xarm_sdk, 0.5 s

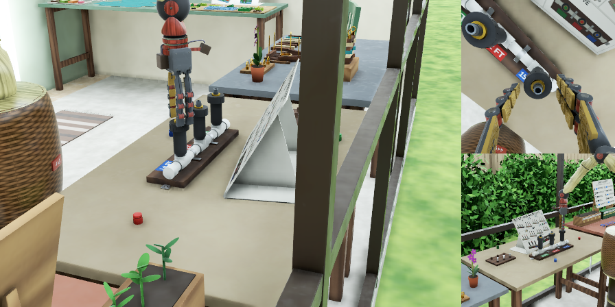R 539 26 174, 0 0 -100, 54 -84 0, 65. Base. Camera 797 -1336 633, -8 92 -38, 100 9 -1
arm.set_servo_cartesian([538.6, 25.5, 173.9, 179.8, 0.0, 32.5])
arm.set_gripper_position(417)
base.move(0.0, 0.0, 0.0)

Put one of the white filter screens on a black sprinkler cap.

arm.set_servo_cartesian([538.1, 25.7, 224.2, 179.8, 0.1, 32.5])
